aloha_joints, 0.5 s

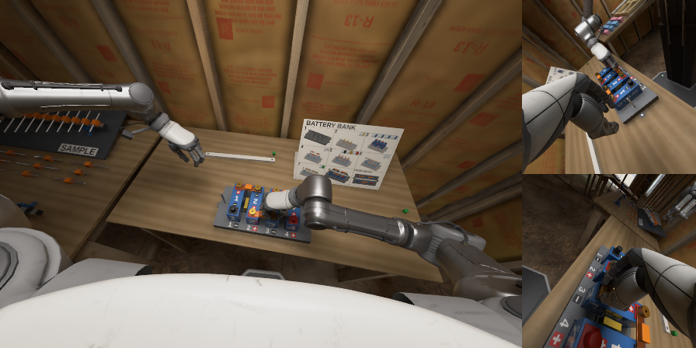R joints 28 40 -67 132 40 -62 3, 376 -16 129, -1 1 -100, 13 99 1, 15, tips 16 34 134, 26 64 134, 7 67 135, -11 46 60. L joints 73 81 -86 114 128 -52 -73, 505 299 263, 0 -1 -100, 20 98 0, 28, tips 15 -28 134, 26 -72 135, 7 -73 135, -11 -44 71. Torso joints 923. Base. Head 5 55. Camera 124 7 761, 57 5 -82, 9 -100 0
[1.268, 1.415, -1.496, 1.991, 2.232, -0.907, -1.271, 0.27, 0.015, -0.028, 0.134, 0.026, -0.072, 0.135, 0.007, -0.073, 0.135, -0.011, -0.044, 0.071, 0.497, 0.704, -1.177, 2.311, 0.694, -1.077, 0.054, 0.15, 0.016, 0.034, 0.134, 0.026, 0.064, 0.134, 0.007, 0.067, 0.135, -0.011, 0.046, 0.060, 0.923, 0.000, 0.000, 0.000, 0.093, 0.961]

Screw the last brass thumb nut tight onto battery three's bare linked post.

[1.268, 1.410, -1.497, 1.986, 2.231, -0.908, -1.271, 0.27, 0.015, -0.028, 0.134, 0.026, -0.072, 0.135, 0.006, -0.073, 0.135, -0.011, -0.044, 0.070, 0.101, 0.330, -1.098, 2.263, -0.228, -1.551, 0.779, 0.00, 0.020, 0.069, 0.119, 0.023, 0.051, 0.129, 0.006, 0.049, 0.126, -0.011, 0.047, 0.060, 0.924, 0.000, 0.000, 0.000, 0.095, 0.961]
